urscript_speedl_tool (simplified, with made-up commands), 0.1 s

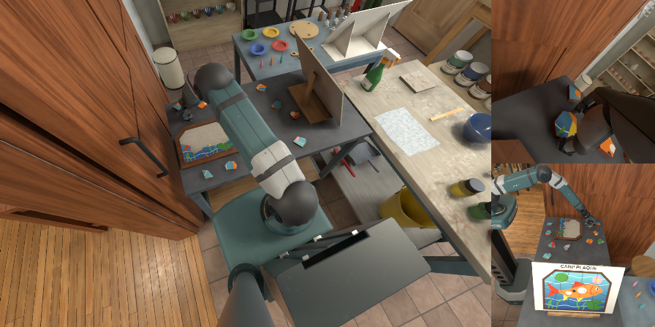R -304 801 671, -4 100 -3, -52 0 85, 31, tips 15 15 124, 15 78 126, 6 44 68. Base. Camera 817, 0 90 43, 100 0 0

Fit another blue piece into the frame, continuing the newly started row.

speedl(in_tool([-0.005, 0.000, -0.001, -0.14, 0.66, 0.87]), a=5)
rq_move(213)
set_thumb([0.000, 0.000, 0.000])
set_index([0.000, 0.000, 0.000])
set_middle([0.000, 0.000, 0.000])
set_base([0.000, 0.000, 0.00])
